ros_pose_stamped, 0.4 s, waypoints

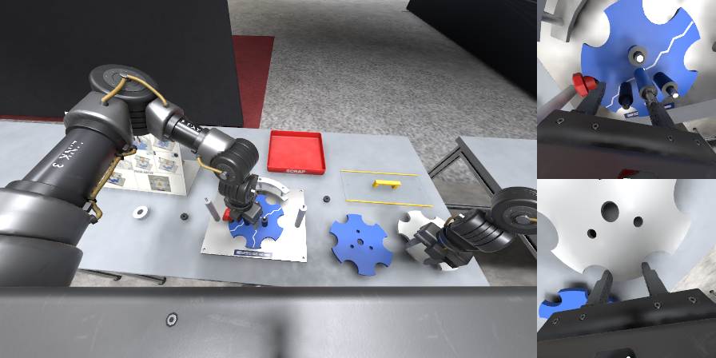R 265 -485 28, -1 1 -100, -81 -58 0, 51. L 367 74 60, 0 0 -100, -57 -82 0, 70. Base. Head 0 54. Camera 123 -1 637, 58 0 -81, 0 -100 0
right_pose: {position: {x: 0.2655, y: -0.4847, z: 0.0276}, orientation: {x: -0.890, y: 0.457, z: 0.005, w: 0.002}}
right_gripper: {position: 0.0514}
left_pose: {position: {x: 0.3672, y: 0.0736, z: 0.0596}, orientation: {x: 0.954, y: -0.300, z: 0.001, w: 0.000}}
left_gripper: {position: 0.0698}
base: {forward: 0.0000, left: 0.0000, turn_left: 0.000}
head: {pan: -0.001, tilt: 0.948}

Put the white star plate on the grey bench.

right_pose: {position: {x: 0.2655, y: -0.4843, z: 0.0030}, orientation: {x: -0.889, y: 0.459, z: 0.002, w: 0.000}}
right_gripper: {position: 0.0414}
left_pose: {position: {x: 0.3679, y: 0.0743, z: 0.0603}, orientation: {x: 0.954, y: -0.300, z: 0.001, w: 0.000}}
